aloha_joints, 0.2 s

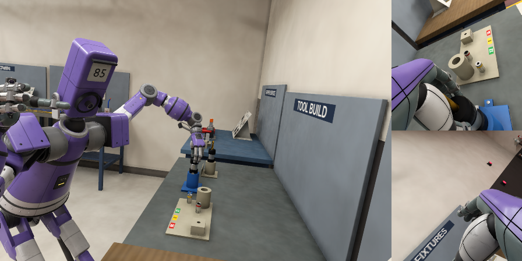R joints 76 47 21 142 29 -86 104, 457 -336 495, 92 39 10, 35 -89 28, 96, tips 15 -12 123, 21 106 124, 4 106 125, -13 107 122. L joints 39 128 -45 87 -2 61 83, 364 528 163, 0 0 -100, -72 70 0, 37, tips 16 -21 124, 24 -73 125, 6 -74 125, -10 -41 63. Torso joints 331. Base. Camera 915 -634 550, -43 89 -18, 89 45 10
[0.677, 2.227, -0.789, 1.516, -0.043, 1.062, 1.450, 0.39, 0.016, -0.021, 0.124, 0.024, -0.073, 0.125, 0.006, -0.074, 0.125, -0.010, -0.041, 0.063, 1.328, 0.820, 0.362, 2.484, 0.499, -1.505, 1.821, 1.00, 0.015, -0.012, 0.123, 0.021, 0.106, 0.124, 0.004, 0.106, 0.125, -0.013, 0.107, 0.122, 0.331, 0.000, 0.000, 0.000]

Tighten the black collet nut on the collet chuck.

[0.472, 2.091, -0.498, 1.265, -0.221, 1.455, 1.165, 0.23, 0.016, -0.044, 0.118, 0.023, -0.061, 0.122, 0.006, -0.062, 0.121, -0.010, -0.041, 0.061, 1.326, 0.819, 0.363, 2.484, 0.499, -1.504, 1.820, 1.00, 0.015, -0.012, 0.123, 0.021, 0.106, 0.124, 0.004, 0.106, 0.125, -0.013, 0.107, 0.122, 0.331, 0.000, 0.000, 0.000]
